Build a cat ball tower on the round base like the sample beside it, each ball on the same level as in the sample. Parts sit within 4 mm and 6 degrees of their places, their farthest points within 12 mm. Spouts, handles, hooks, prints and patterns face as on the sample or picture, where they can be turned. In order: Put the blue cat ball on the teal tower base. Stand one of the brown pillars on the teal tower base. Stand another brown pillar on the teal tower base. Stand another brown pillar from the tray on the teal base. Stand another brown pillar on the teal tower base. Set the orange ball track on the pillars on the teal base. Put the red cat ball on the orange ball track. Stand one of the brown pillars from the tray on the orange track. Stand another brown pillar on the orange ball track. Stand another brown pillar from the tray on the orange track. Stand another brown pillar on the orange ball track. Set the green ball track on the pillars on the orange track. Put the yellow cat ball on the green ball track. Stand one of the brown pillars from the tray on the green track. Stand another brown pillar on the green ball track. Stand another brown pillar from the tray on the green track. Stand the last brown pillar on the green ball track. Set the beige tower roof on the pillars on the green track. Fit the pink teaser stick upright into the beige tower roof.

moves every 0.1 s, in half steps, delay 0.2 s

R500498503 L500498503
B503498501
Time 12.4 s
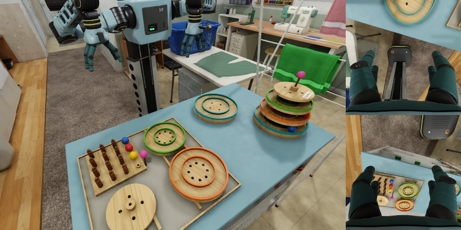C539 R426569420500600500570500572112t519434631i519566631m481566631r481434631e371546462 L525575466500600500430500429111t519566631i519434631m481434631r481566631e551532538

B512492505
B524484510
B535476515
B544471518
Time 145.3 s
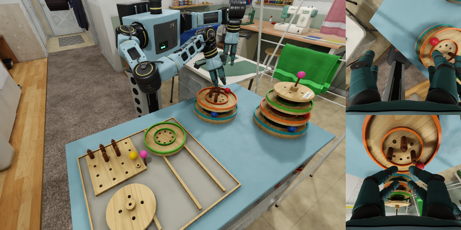C539 R554600427540591490524500597021t519482631i519518631m481517631r481483631e475573390 L573587470500600500478500403111t519566631i519434631m481434631r481566631e585548544

R394508394500534503500
R391512394499536501500e362476481
R389514396499538501500e357468491
R386514399500540500500
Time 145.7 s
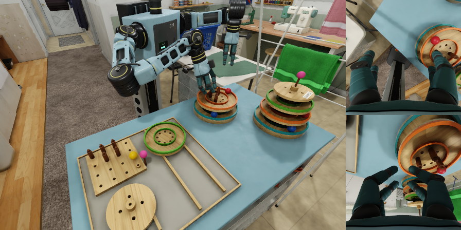C539 R537600409538591484541500591021t519482631i519518631m481518631r481482631e455572383 L573587470500600500478500403111t519566631i519434631m481434631r481566631e585548544

R384514403500540500500
R383514408499542501500
R381514409500542503500
R380514410500542503500
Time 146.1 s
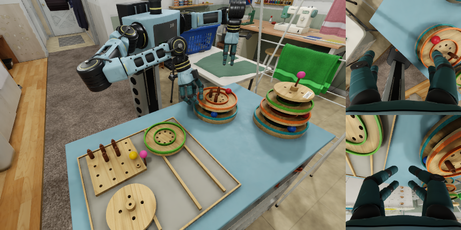C539 R519602392534591476560499580021t519482631i519518631m481518631r481482631e431565383 L572587470500600500478500403111t519566631i519434631m481434631r481566631e585548544

R378512412500542503500
R377512416499542501500
R374512419499542501500
R373512423500540500500e424434574
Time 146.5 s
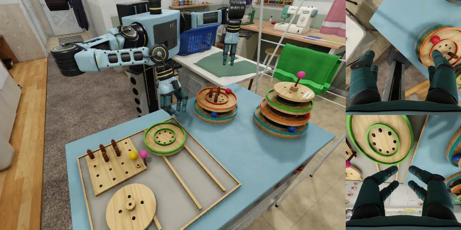C539 R500605377526591469577500564021t519482631i519518631m481518631r481482631e411554390 L572587470500600500478500403111t519566631i519434631m481434631r481566631e585548544

R371512424500540500500
R368512427500540500500
R368514430499540501500
R367514431499538501500
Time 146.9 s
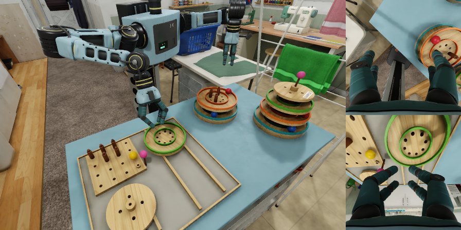C539 R479607364519591464589499545021t519482631i519518631m481518631r481482631e397542402 L572587470500600500478500403111t519566631i519434631m481434631r481566631e585548544

R368516436499536501500
R367520440499534501500e479476545
R372524446499530501500e484486535
R383528451499526501500e488492525
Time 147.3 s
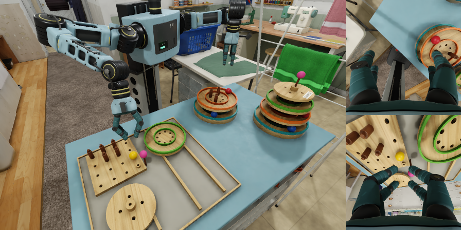C539 R457610352511591461597499525021t519482631i519518631m481518631r481482631e391535412 L572587470500600500478500403111t519566631i519434631m481434631r481566631e585548544

R400534460500522500500e493498513
R421540470500516500500e497502503
R447544482
R469544491500504503500
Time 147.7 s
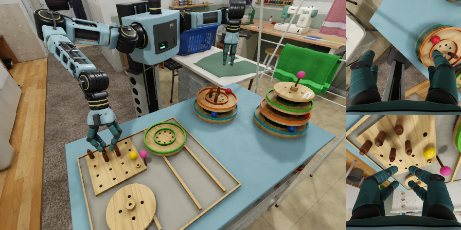C539 R439615344505591460599499511021t519482631i519518631m481518631r481482631e388533417 L572587470500600500478500403111t519566631i519434631m481434631r481566631e585548544

R484536498
R494526500
hold
hold
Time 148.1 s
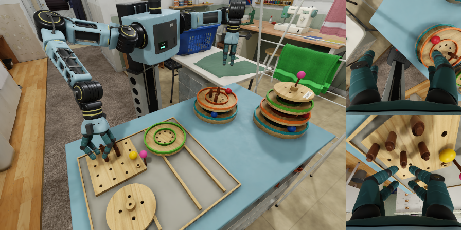C539 R433622341503591460600500508021t519482631i519518631m481518631r481482631e389534416 L572587470500600500478500403111t519566631i519434631m481434631r481566631e585548544

R500500503
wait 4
R501496504
hold
hold
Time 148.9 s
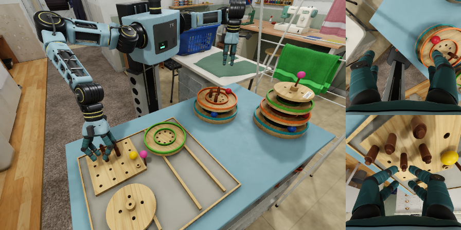C539 R433623341503591460600500508021t519482631i519518631m481518631r481482631e389535415 L572587470500600500478500403111t519566631i519434631m481434631r481566631e585548544

hold
Rt500504500i500496500m500497500r500503500
Rt500505500i500495500m500496500r500504500
Rt500505500i500495500m500496500
Rt500505500i500495500m500496500r500504500
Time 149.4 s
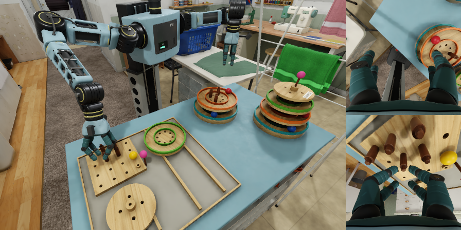C539 R433623342503591460600500508018t519483631i519517631m481517631r481483631e389535415 L572587470500600500478500403111t519566631i519434631m481434631r481566631e585548544

Rt500501500i500499500m500498500r500502500
Rt500505498i500492497m500492497r500508497
Rt500511495i500482492m500483493r500517493
R500486503t500514494i500479490m500480491r500520491
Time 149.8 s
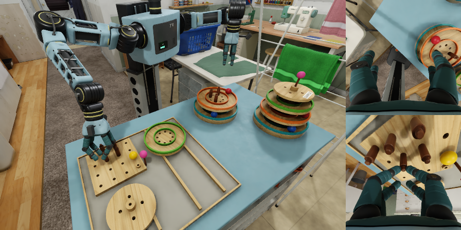C539 R433623342503591460600500508009t519488631i519513631m481513631r481487631e389535415 L572587470500600500478500403111t519566631i519434631m481434631r481566631e585548544

R500470503t500513494m500484492r500516492
R503444503499498499500t500512495i500483492m500488494r500512494
R508422506499496499500t500510495i500484492m500490495r500510495
R525400515500488500500t500509496i500485493m500491496r500509496
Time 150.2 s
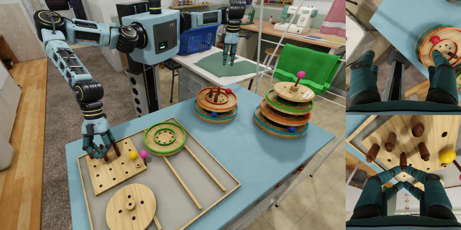C539 R433621342503591460600500508004t519490630i519510630m481506628r481494628e389534416 L572587470500600500478500403111t519566631i519434631m481434631r481566631e585548544

R545388526500482500500i500486494m500492497r500508497e490488532
R571394542500476500500t500508497i500487494r500507497e493494521
R594410554500472500500m500493496e497500506
R612436564500470500500m500493496e506502486
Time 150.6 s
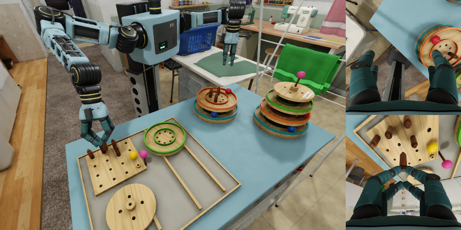C539 R438605344506591460599500515004t519490630i519510630m481506628r481494628e387531421 L572587470500600500478500403111t519566631i519434631m481434631r481566631e585548544

R625458569500468500500t500507497i500488495m500494497r500506497e512510466
R629474573500466500500i500489495m500495497r500505497
R632482576501464499500
R633484577501464499500
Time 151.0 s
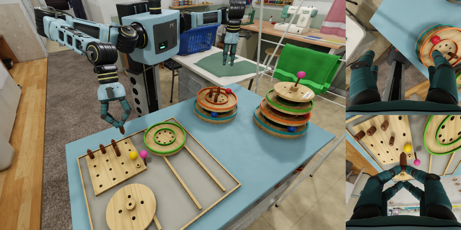C539 R456595354512591461595501531004t519490630i519510630m481506628r481494628e388531420 L572587470500600500478500403111t519566631i519434631m481434631r481566631e585548544

R632486579501464499500
R632486579501462499500t500508497i500487494m500493497r500507497
R630486580500462497500
R630486580500462497500m500492497r500508497
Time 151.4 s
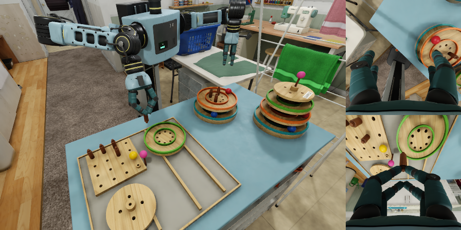C539 R477592366519591464587501549004t519490630i519510630m481506628r481494628e393535410 L572587470500600500478500403111t519566631i519434631m481434631r481566631e585548544

R629486581500462497500
R627486583499462499500m500493497r500507497
R627486583499462499500i500488495r500506497e655618425
R629484584500462500500t500507497i500489495m500494497r500505497e668600443
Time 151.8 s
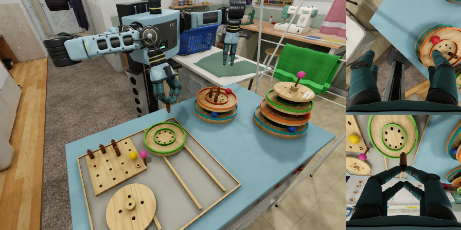C539 R499590379527591470575500566004t519490630i519510630m481506628r481494628e406548393 L572587470500600500478500403111t519566631i519434631m481434631r481566631e585548544

R627484586500462500500m500495497
R627484588500462500500i500490496m500495498r500505498
R624484588500464497500
R624484588500464497500i500489495
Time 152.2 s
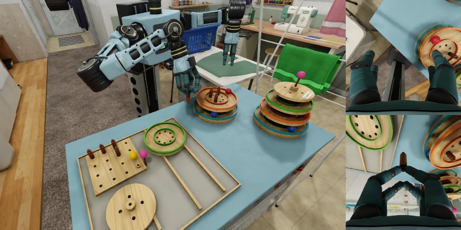C539 R520588392532592476559501581004t519490630i519510630m481506628r481494628e432566383 L572587470500600500478500403111t519566631i519434631m481434631r481566631e585548544

R624486588500464497500e637494515
R623490590500466497500e626482520
R622496588500468497500
R613512582500470497500
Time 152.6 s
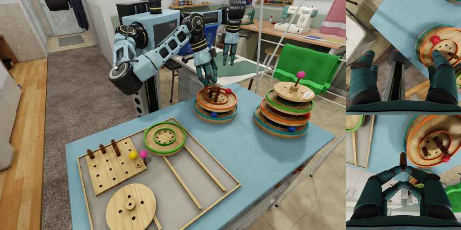C539 R540586406536592483542500591004t519490630i519510630m481506629r481494629e457570383 L573587470500600500478500403111t519566631i519434631m481434631r481566631e585548544

R602530577500472497500t500506498
R582550562500476497500i500490496m500495498
R559566546500480497500r500504498
R536570529
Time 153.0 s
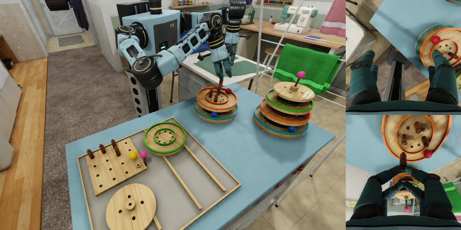C539 R559588419538592489526501596005t519490630i519510630m481506629r481494629e476568389 L573587470500600500478500403111t519566631i519434631m481434631r481566631e585548544

R520566514501492499500
R507554507i500491496m500497498r500503498
R501538501t500505498
R499524501
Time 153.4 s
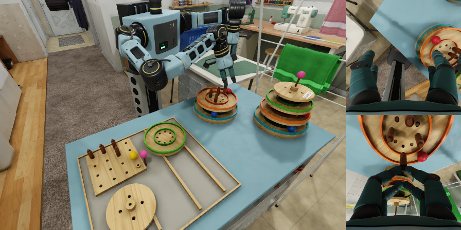C539 R565599425539592492519501598005t519490630i519510630m481506629r481494629e481572393 L573587470500600500478500403111t519566631i519434631m481434631r481566631e585548544

Rt500506497
Rt500507497i500489495m500495498r500505498
Rm500494498r500506498
R497498500t500508497i500487494m500492497r500508497
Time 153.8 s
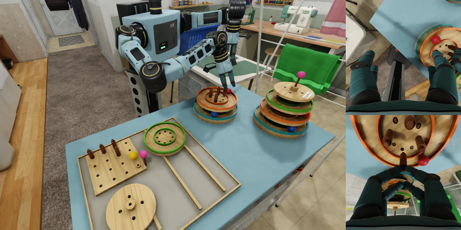C539 R566603425540591492519500598005t519490630i519510630m481506628r481493628e480574393 L573587470500600500478500403111t519566631i519434631m481434631r481566631e585548544

Ri500486494
Rt500509497
Rt500508497i500487495m500493497r500507497
R496498499
Rt500506498i500490496m500496498r500505498
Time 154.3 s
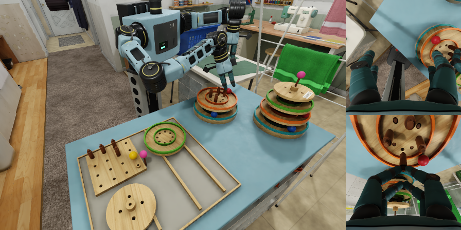C539 R566603425540591492519500598004t519490630i519510630m481506628r481494628e480574393 L573587470500600500478500403111t519566631i519434631m481434631r481566631e585548544

Ri500491496m500497499r500503499
R497500500t500505498i500492496m500498499r500502499
Rt500504498i500493497m500499499r500501499
Rt500504499i500494498
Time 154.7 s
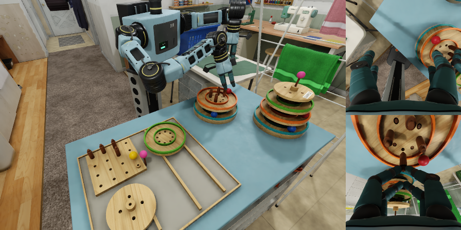C539 R565603424540591492519500598005t519490631i519510631m481506629r481494629e480574393 L573587470500600500478500403111t519566631i519434631m481434631r481566631e585548544

Rm500499500r500501500
R497502500t500505498i500491496m500497499r500503499
R496510501i500491496
R496518501t500504498i500493497m500499499r500501499
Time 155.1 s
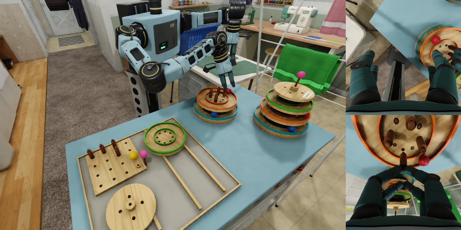C539 R565603424540591492519500598005t519490631i519511631m481507629r481493629e480574393 L573587470500600500478500403111t519566631i519434631m481434631r481566631e585548544

R496520501t500503499i500494498
R497520500t500504499
R500520500t500505498i500492497m500497499r500503499
R501522499t500506498i500491496
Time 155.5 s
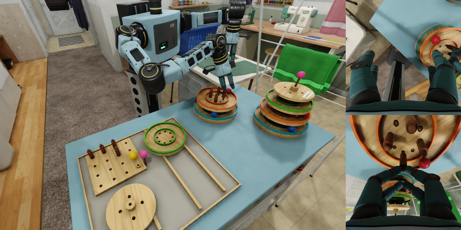C539 R565606424540592492519500598005t519489631i519511631m481507629r481493629e479575393 L573587470500600500478500403111t519566631i519434631m481434631r481566631e585548544

R503524500
R503526500
R503528500
R503524500
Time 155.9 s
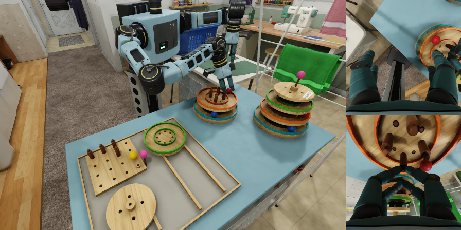C539 R566609424540591492519500598005t519490631i519510630m481507629r481493629e478577393 L572587471500600500478500403111t519566631i519434631m481434631r481566631e585548544

R500522500t500504498i500493497
R500522500t500505499i500493498
hold
R500516500
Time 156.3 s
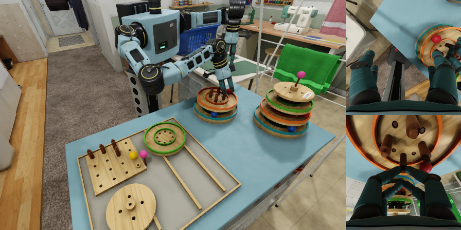C539 R566610424540591492519500598004t518490630i519510629m481507629r481493629e479577393 L572587471500600500478500403111t519566631i519434631m481434631r481566631e585548544

R496502501
R493494501
hold
R496496501
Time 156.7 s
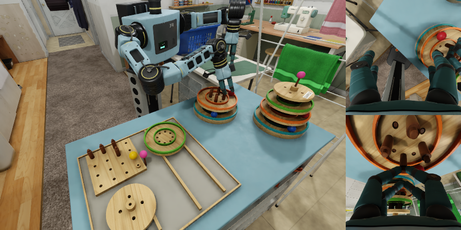C539 R566610424539592492519500598005t518490631i519511630m481507629r481493629e479577393 L572587470500600500478500403111t519566631i519434631m481434631r481566631e585549544

Ri500491497
hold
Rt500503498i500493497m500499500r500501500
Rt500503499i500495499m500501501r500499501
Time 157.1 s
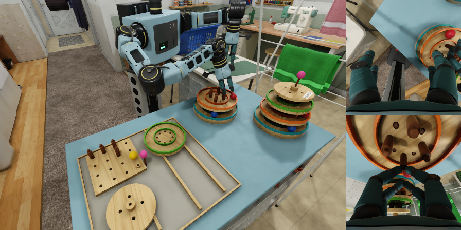C539 R565609424540592492519500598005t518490631i519511631m481507629r481493629e478577393 L573587470500600500478500403111t519566631i519434631m481434631r481566631e585548544

Rt500502499i500496499m500502501r500498501
hold
Ri500497499m500502501r500498501
Rt500501500r500498501
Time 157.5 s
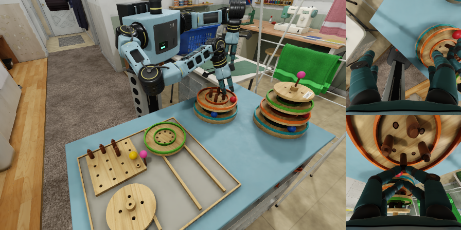C539 R565609424540591492519500598006t518489631i519511631m481508630r481492629e478577393 L573587470500600500478500403111t519566631i519434631m481434631r481566631e585548544

Rm500502501r500498501
Ri500498499
Rm500502500r500498500
hold
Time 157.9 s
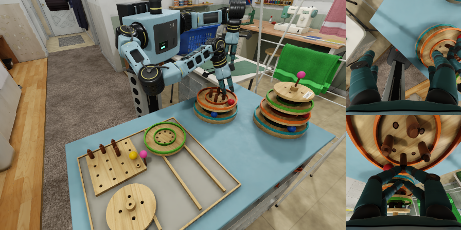C539 R565609424540591492519500598006t518489631i519511631m481510630r481490630e478577393 L573587470500600500478500403111t519566631i519434631m481434631r481566631e585548544

hold
hold
hold
Rt500502499i501496499m500499500r500502500
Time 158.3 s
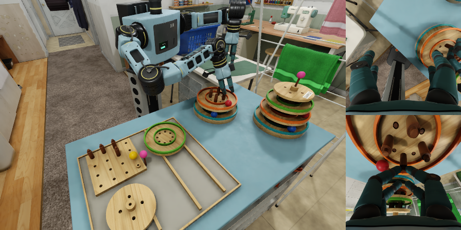C539 R565609424540591492519500598007t518489631i519512631m481511630r481489630e478577393 L573587470500600500478500403111t519566631i519434631m481434631r481566631e585548544

Rm500498500
Ri501495498
Ri501496498
Ri501496499
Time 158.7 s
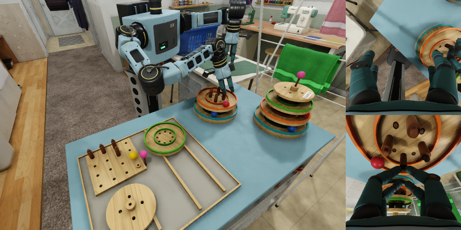C539 R565609424540591492519500598006t518489631i519512631m481510630r481490630e478577393 L573587470500600500478500403111t519566631i519434631m481434631r481566631e585548544

Ri501497499m500501500r500499500
Rt500501499i501498499
hold
Ri501497499
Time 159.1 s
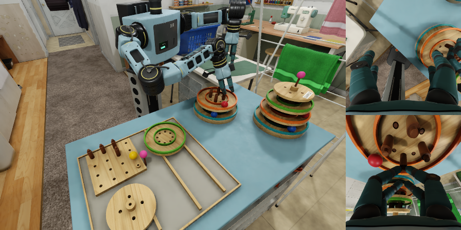C539 R565609424540591492519500598006t518489631i519512631m481510630r481490630e478577393 L573587470500600500478500403111t519566631i519434631m481434631r481566631e585548544

Rt500503499i501494498m500498499r500503499
Rt500506498i501489496m500493497r500507497
Rt500508497i501488495m500491496r500509496
Rt500507497i501489495m500493497r500506497
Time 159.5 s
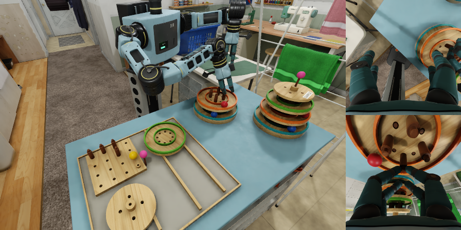C539 R565609424540591492519500598006t518489631i519511631m481510630r481491630e478577393 L573587470500600500478500403111t519566631i519434631m481434631r481566631e585548544

Rt500506498i501490496m500496499r500504499
Rt500505498i501491496m500497499r500502499
Ri501492496m500498499
Rt500504498i501493497m500499499r500501499
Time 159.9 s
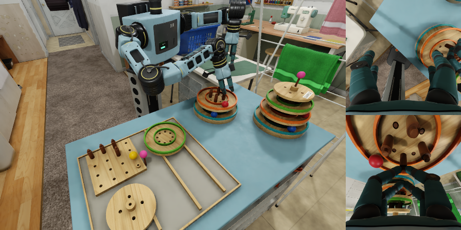C539 R565609424540591492519500598005t518490631i519511631m481506629r481494629e478577393 L573587470500600500478500403111t519566631i519434631m481434631r481566631e585548544

Rt500504499i501493498m500499500r500501500
Ri501493498
Rt500505498i501491496m500497499r500503499
Rt500505498i501491496
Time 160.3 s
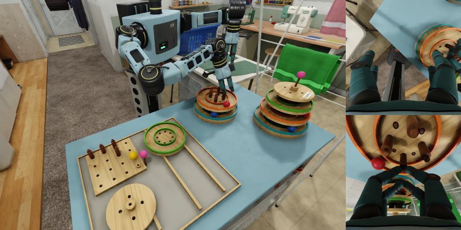C539 R565609424540591492519500598005t518490631i519511631m481507629r481493629e478577393 L573587470500600500478500403111t519566631i519434631m481434631r481566631e585548544

Rt500504499i501493497m500499500r500501500
Rt500502499i501495498m500501500r500499500
Ri501495498
Ri501496499m500502501r500498501
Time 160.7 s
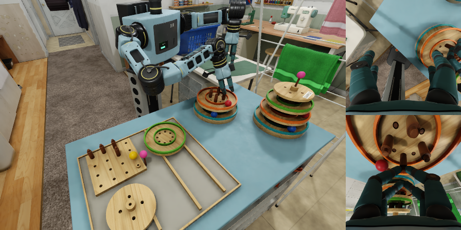C539 R565609424540591492519500598005t518489631i519511631m481507629r481493629e478577393 L573587470500600500478500403111t519566631i519434631m481434631r481566631e585548544

Rt500502500i501496499
Rt500504499i501493498m500499500r500501500
Ri501494498m500498499r500502499
R499496501t500501499i500497499m500499499r500501499
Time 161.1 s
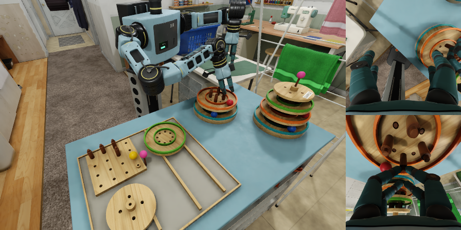C539 R565609424540591492519500598006t518489631i519511631m481509630r481491630e478577393 L573587470500600500478500403111t519566631i519434631m481434631r481566631e585548544

R499494501t500499500i500501500m500501500r500499500
R497478500t500497500i500503500m500504501r500496501
R493462498t500495500i500505500m500506501r500494501
R479452490t500486500i500515500m500516501r500484501
